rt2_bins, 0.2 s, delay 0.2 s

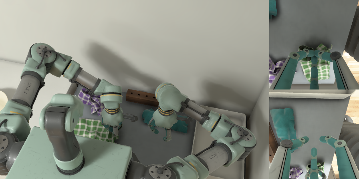R 421 -187 99, 0 0 -100, -87 49 0, 36, tips 0 -26 146, 23 13 147, -22 13 147. L 414 19 52, 0 0 -100, -88 -48 0, 1, tips 0 9 143, 7 -3 142, -8 -4 142. Camera -302 -239 1205, 63 15 -76, 24 -97 0

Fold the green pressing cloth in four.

0 128 128 128 128 128 128 191 128 128 128 128 128 128 128 128 128 128 128 128 128 128 128 232 128 128 128 128 128 128 128 128 128
